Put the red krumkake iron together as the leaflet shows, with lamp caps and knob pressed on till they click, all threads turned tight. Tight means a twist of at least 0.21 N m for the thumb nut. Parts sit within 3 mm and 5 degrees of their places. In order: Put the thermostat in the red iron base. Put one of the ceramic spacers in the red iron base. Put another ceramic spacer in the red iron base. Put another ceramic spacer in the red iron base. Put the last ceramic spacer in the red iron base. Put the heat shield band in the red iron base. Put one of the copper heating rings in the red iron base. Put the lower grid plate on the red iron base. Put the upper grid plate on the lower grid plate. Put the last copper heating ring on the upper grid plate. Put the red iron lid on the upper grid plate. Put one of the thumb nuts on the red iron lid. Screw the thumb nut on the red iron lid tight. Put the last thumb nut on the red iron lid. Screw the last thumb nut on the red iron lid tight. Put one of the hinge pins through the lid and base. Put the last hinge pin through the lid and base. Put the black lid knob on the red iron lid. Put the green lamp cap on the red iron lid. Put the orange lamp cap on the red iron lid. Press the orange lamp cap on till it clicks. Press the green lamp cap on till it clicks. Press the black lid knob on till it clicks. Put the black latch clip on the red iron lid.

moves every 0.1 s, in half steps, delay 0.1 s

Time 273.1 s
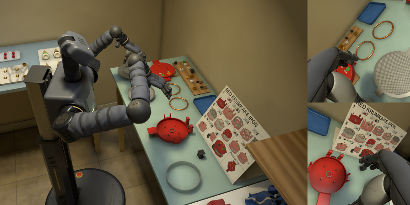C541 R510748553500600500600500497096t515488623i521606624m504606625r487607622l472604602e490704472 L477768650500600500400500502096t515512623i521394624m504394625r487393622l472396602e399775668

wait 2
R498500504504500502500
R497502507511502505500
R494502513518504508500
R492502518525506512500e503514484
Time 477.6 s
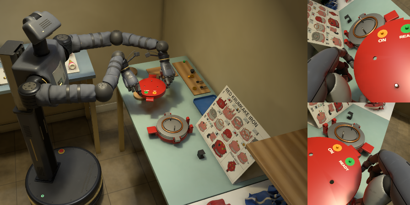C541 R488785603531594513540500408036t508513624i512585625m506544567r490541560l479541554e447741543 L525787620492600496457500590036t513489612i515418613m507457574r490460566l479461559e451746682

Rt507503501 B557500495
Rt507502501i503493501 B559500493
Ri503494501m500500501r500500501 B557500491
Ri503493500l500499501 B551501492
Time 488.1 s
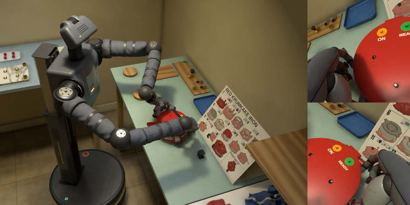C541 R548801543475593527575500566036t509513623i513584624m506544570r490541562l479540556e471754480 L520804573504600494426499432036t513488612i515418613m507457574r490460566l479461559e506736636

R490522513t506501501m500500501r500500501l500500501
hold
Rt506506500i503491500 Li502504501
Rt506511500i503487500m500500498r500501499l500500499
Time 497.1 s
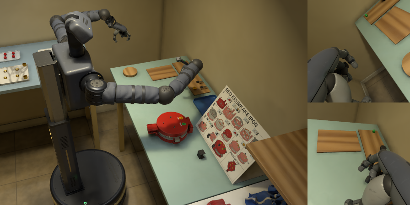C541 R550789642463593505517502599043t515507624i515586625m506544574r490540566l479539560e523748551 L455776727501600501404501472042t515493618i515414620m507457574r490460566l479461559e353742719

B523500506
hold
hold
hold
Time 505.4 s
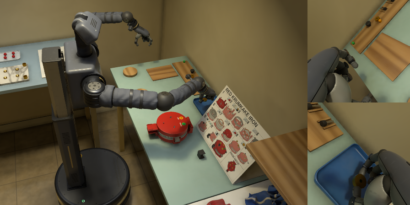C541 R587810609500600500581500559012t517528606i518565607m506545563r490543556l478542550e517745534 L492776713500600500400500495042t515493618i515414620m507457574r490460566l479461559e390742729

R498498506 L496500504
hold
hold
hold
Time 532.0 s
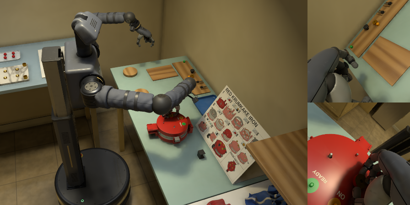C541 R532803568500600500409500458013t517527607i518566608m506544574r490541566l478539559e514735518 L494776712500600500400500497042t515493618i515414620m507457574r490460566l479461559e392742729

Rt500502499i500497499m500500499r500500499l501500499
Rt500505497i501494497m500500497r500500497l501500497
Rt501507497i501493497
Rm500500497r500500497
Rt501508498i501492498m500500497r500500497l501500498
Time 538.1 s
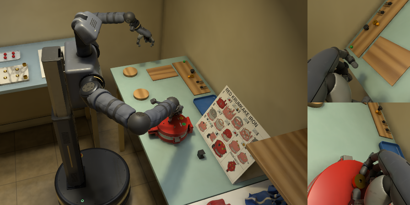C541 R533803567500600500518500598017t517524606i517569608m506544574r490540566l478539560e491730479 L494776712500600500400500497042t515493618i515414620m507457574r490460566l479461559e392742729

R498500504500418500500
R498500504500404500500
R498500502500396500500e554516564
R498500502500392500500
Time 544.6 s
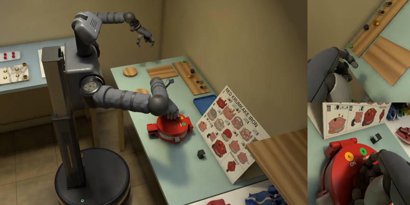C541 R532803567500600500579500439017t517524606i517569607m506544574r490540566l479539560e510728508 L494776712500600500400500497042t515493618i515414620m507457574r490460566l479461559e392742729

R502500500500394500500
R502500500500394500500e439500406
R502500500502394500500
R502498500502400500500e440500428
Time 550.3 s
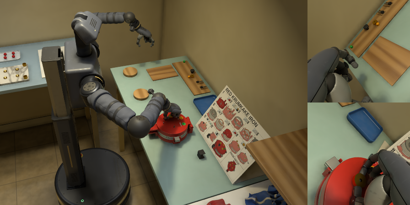C541 R532803566500600500592500540010t517530606i518565607m507545563r490543556l478542551e492733480 L494776712500600500400500497042t515493618i515414620m507457574r490460566l479461559e392742729

R500500500500568498500
R502498500500560500500
R500500500500558502500
R500500498500558502500e536496551
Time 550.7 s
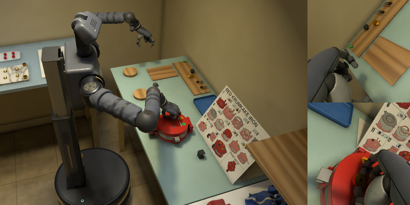C541 R532803567500600501600500495010t516530606i518565607m507545563r490543556l478542551e500733490 L494776712500600500400500497042t515493618i515414620m507457574r490460566l479461559e392742729

R500500498498556500500
R500498500498556500500
R502500502500556500500
R502500502500540500500
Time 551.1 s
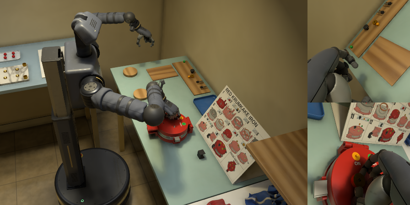C541 R532803566500600500591500459009t513530606i518563607m507545563r490543556l478542551e505733498 L494776712500600500400500497042t515493618i515414620m507457574r490460566l479461559e392742729

R502498502500518502500t509526485i505477486
R502500500500506502500
hold
R502500502t509524486i504479488
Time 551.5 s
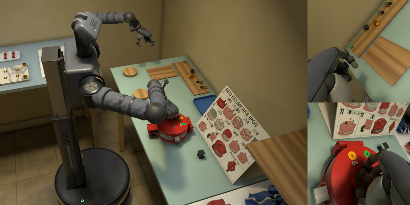C541 R532803566500600500585500448009t512530606i518563606m507545563r490543556l478542551e508734502 L494776712500600500400500497042t515493618i515414620m507457574r490460566l479461559e392742729

Rt505512495i502489496
Rt500499500i500499500
Rt500498500i500501500
Rt500497499i499502499
Rt500496499i499503499
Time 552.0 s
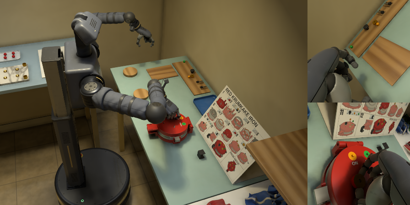C541 R532803566500600500585500448012t511528607i518566607m507545563r490543556l478542551e508734502 L494776712500600500400500497042t515493618i515414620m507457574r490460566l479461559e392742729

Rt500497500
Rt500498500
hold
Rt502500500m500499504r500499502l500499501
Rt504500500i500501501m500498507r500498506l500498505
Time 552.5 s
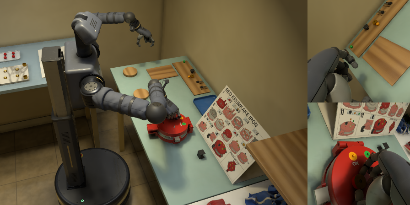C541 R532803566500600500585500448017t511525606i517568607m507545563r490543556l478542551e508734502 L494776712500600500400500497042t515493618i515414620m507457574r490460566l479461559e392742729

Rt505500500m500498508r500498504l500498504
Rm500500506
Rr500500502l501499503
R498500502m500501502
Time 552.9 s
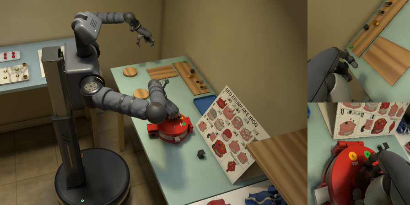C541 R532803566500600500585500448016t516525606i517569608m507543571r490541560l478540555e508734502 L494776712500600500400500497042t515493618i515414620m507457574r490460566l479461559e392742729

R496500504t501502500i500498500m500500502r500499506l501500505
R496500504t501505500i500495500l500500503
Rr500499503
Ri500501500
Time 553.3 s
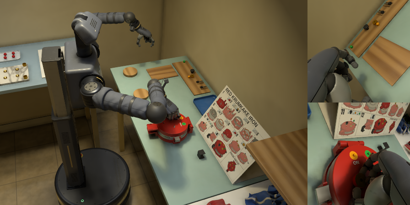C541 R532803567500600500585500448013t517527606i517567608m507543574r490540566l479539559e508734503 L494776712500600500400500497042t515493618i515414620m507457574r490460566l479461559e392742729

Rt500500499i500498499
Rt501511495i502487493m500500498r500500498l501501498
Rt503520490i505477487m500500497r500500497
Rt503525486i506474483m500500497l501500497
Ri505476485m500500497r500500497l500500497
R498498500500518500500t503526486i505475485m500500497r500500497e506496514
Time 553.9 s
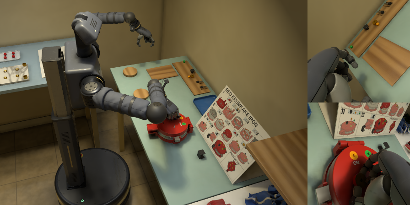C541 R532804567500600500585500448010t517530605i518565607m507543571r490540564l479540557e508734503 L494776712500600500400500497042t515493618i515414620m507457574r490460566l479461559e392742729

R500498500500540500500m500500497r500500497l500500498
R502498500500554500500t504525486m500500497r500500497l501501498e517500541
R502498498500558500500m500500497l501501498e515484544
R500498496500542500500m500500497r500501497l500501498
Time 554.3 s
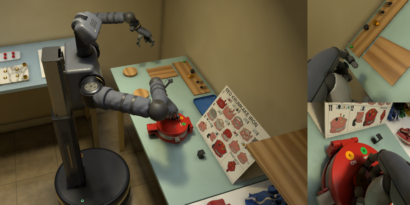C541 R532804567500600500566500425009t513530606i519565607m507543567r490540560l479540554e512733510 L494776712500600500400500497042t515493618i515414620m507457574r490460566l479461559e392742729

R500498496500520500500
Rt510526485m500501498l500501498
Rt510526484m500501498r499501499
hold
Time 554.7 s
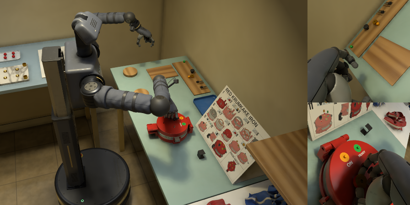C541 R532804567500600500555500417009t512530606i519564607m507544564r490541557l479541552e512732512 L494776712500600500400500497042t515493618i515414620m507457574r490460566l479461559e392742729

hold
Rt509524486i503477486m500501500r500501499
Rt505512495i501489495
Rt500499500i500499500m500500501r500499500
Rt500498500i500501500m500499500r500499501
Rt500496500i500502499
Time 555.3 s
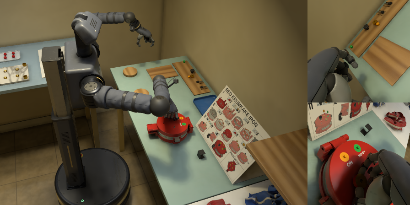C541 R532803567500600500556500417011t512529607i520566608m507545563r490541557l479542551e512732512 L494776712500600500400500497042t515493618i515414620m507457574r490460566l479461559e392742729

Rt500496500i500502499
hold
Rt500499499
Rt502500499i499501500m500499505r500500503l500498502
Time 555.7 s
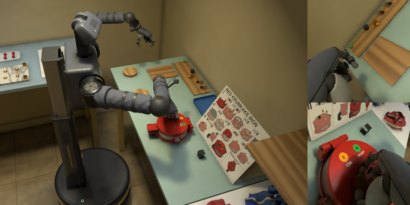C541 R532803567500600500555500417016t512525607i520568607m507544563r490541557l479542551e512732512 L494776712500600500400500497042t515493618i515414620m507457574r490460566l479461559e392742729

Rt503500500i498501501m500500506r500499504l500498505
Rt504500501m500501507l501498505
Rm500500506r500500505l500500502
Rt502500500m500500505r500500504l500500502
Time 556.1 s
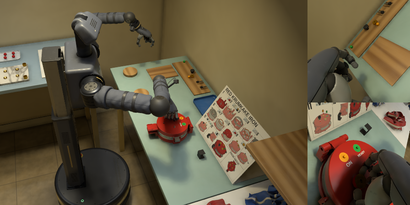C541 R532803567500600500555500417017t515525607i518569608m507544570r490540561l479539556e512732512 L494776712500600500400500497042t515493618i515414620m507457574r490460566l479461559e392742729

Rt501499500i499501500r500501503
R500490500t501498500i499502500r500500502e498480504
R500474500r500500502l500500502e496460504
R498458500e494452508
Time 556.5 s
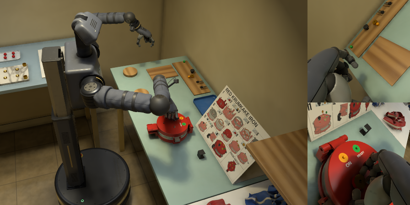C541 R532802567500600500555500417019t517523607i517570608m507544574r490540565l478539557e512731512 L494776712500600500400500497042t515493618i515414620m507457574r490460566l479461559e392742729

R498452500e490444504
R500456500l501500501e490456502
R500466500e492474500
R500480500
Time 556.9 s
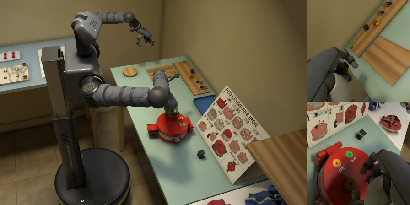C541 R532792567500600500555500417020t517523607i517571608m507544574r490540566l479539559e510719513 L494776712500600500400500497042t515493618i515414620m507457574r490460566l479461559e392742729

R500492498
hold
hold
hold
B500500504
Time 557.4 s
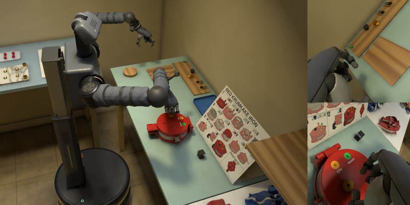C541 R532791567500600501555500417020t517523607i517571608m507544574r490540566l479539559e509719512 L494776712500600500400500497042t515493618i515414620m507457574r490460566l479461559e392742729

B500500514
B500500528
R500500504 L496500502 B500500542
L496500504 B500500553
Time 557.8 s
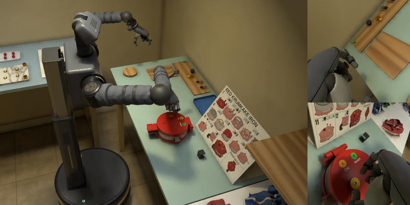C541 R533791576500600501561501421020t517523607i517571608m507544574r490540566l479539559e515719520 L485776718500600500401500489042t515493618i515414620m507457574r490460566l479461559e382742728

B500500562
L498500502 B500500568
R500500500 B500500573
B500500576
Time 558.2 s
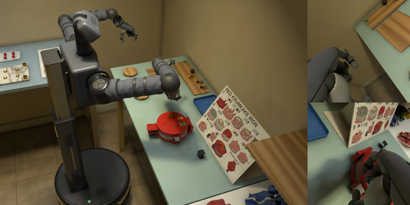C541 R533791602500600500576500434020t517523607i517571608m507544574r490540566l479539559e526719544 L457776732500600500405500470042t515493618i515414620m507457574r490460566l479461559e355742720

R498498501 B500500577
B500500575
B500500570
R501500498 B500500563
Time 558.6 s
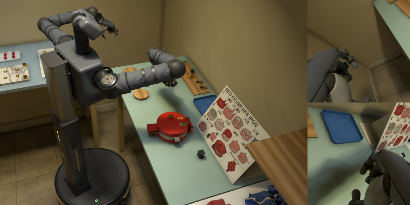C541 R528791628500600500587500451020t517523607i517571608m507544574r490540566l479539559e533719565 L428776739500600500413500452042t515493618i515414620m507457574r490460566l479461559e333742710

B500500554
B500500544
L503500499 B500500532
R502500497 B500500519
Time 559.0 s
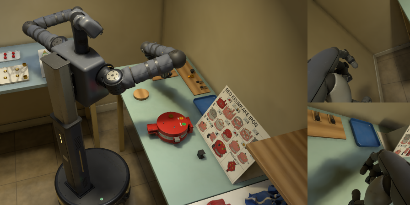C541 R521791646500600500594500465020t517523607i517571608m507544574r490540566l479539559e535719587 L405776741500600500421500439042t515493618i515414620m507457574r490460566l479461559e314743696

hold
L504498498
hold
R501500498
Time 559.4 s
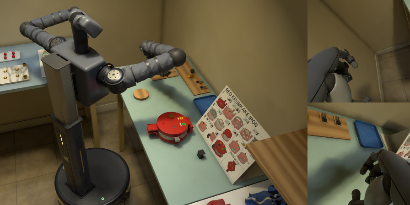C541 R520791648500600500594500467020t517523607i517571608m507544574r490540566l479539559e535719591 L402776741500600500422500437042t515493618i515414620m507457574r490460566l479461559e311742693

hold
L500500500
hold
hold
hold
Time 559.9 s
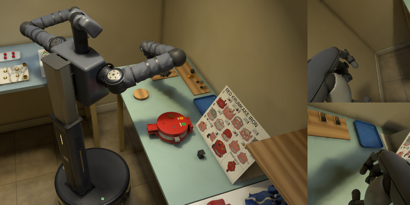C541 R520791648500600500594500467020t517523607i517571608m507544574r490540566l479539559e535719591 L402776741500600500422500437042t515493618i515414620m507457574r490460566l479461559e311742693

R511504508500492500500t500499500i500501500
R523508516500484500500i500502500
R537512524500476500500
R545514530500468500500
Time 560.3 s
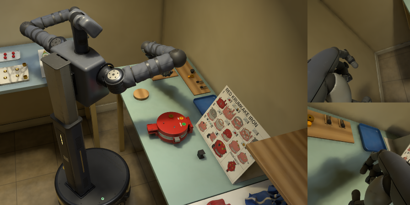C541 R525792651500600500597500477021t517522607i517572608m507544574r490540566l479539559e536720589 L402776741500600500422500437042t515493618i515414620m507457574r490460566l479461559e311742693

R551516536500464500500
R552518537501462498500e507508483
R552518537501462498500e506508485
R554516538501464498500e507510483
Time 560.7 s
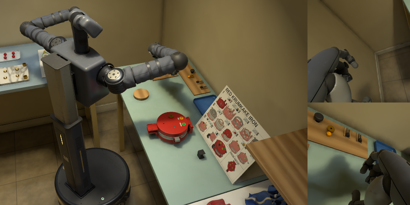C541 R534796658500600500600500501022t517522607i517573608m507544574r490540566l479539559e537722587 L402776741500600500422500437042t515493618i515414620m507457574r490460566l479461559e311742693

R555518536502464501500e506514485
R555518536502462501500e506512485
R554518538501462498500
R552516537501462498500
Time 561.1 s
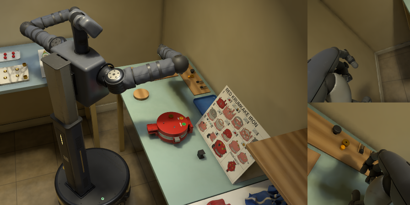C541 R546799666499600500596501528022t517522607i517573608m507544574r490540566l479539559e538724584 L402776741500600500422500437042t515493618i515414620m507457574r490460566l479461559e311742693

R552518537502462501500
R554518538503462500500
R554518538501462498500
R554516538501464498500e500518514
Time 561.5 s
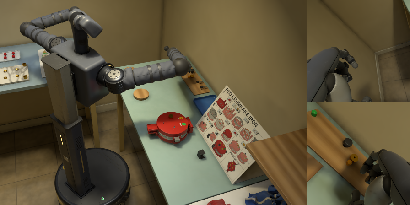C541 R558803673500600500584500554022t517522607i517573608m507544574r490540566l479539559e539728583 L402776741500600500422500437042t515493618i515414620m507457574r490460566l479461559e311742693

R551516539502464501500e497516518
R551518539502462501500e496522519
R551518536502464501500e496530527
R545514534503468500500
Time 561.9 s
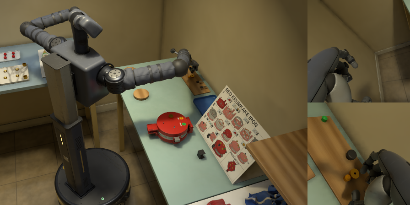C541 R569807681500600499567501575022t517522607i517573608m507544574r490540566l479539559e539732587 L402776741500600500422500437042t515493618i515414620m507457574r490460566l479461559e311742693

R533510526503476500500
R522508518501484498500
R511504508501492498500
R503500502
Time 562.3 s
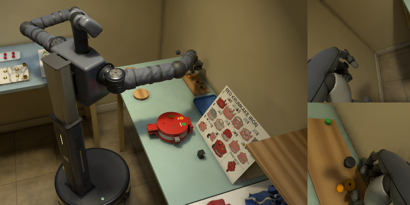C541 R576810686500600500554500584022t517522607i517573608m507544574r490540566l479539559e538739592 L402776741500600500422500437042t515493618i515414620m507457574r490460566l479461559e311742693

hold
hold
R500514500
R499530502
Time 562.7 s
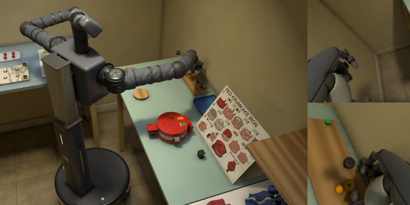C541 R576810686500600500554500584022t517522607i517573608m507544574r490540566l479539559e537740593 L402776741500600500422500437042t515493618i515414620m507457574r490460566l479461559e311742693

R497542500
R500542500
R501536498
R500526500
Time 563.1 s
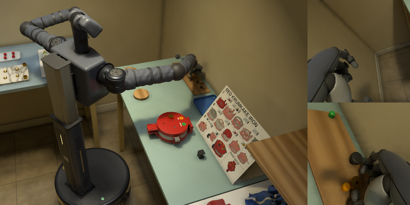C541 R576818686500600500554500584022t517522607i517573608m507544574r490540566l479539559e537744594 L402776741500600500422500437042t515493618i515414620m507457574r490460566l479461559e311742693

R500514500
hold
hold
Rt500505500i500495500
hold
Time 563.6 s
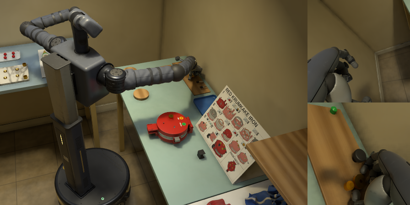C541 R576821686500600500554500584022t517522607i517573608m507544574r490540566l479539559e537746595 L402776741500600500422500437042t515493618i515414620m507457574r490460566l479461559e311742693

Ri501495500
Ri501495500
Ri501495500
Rt500497499i500499499
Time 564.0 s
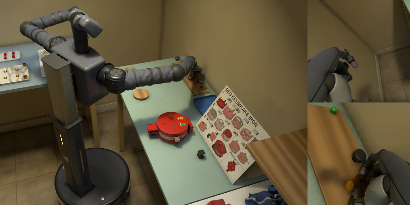C541 R576821686500600500554500584014t517526607i518567608m507544574r490540566l479539559e537746595 L402776741500600500422500437042t515493618i515414620m507457574r490460566l479461559e311742693

Rt500501498i500497498r500500499l500500499
Rt501506497i501494496m500500497r500500497l500500497
Rt501509497i502492496
Ri501493497m500500497r500500497
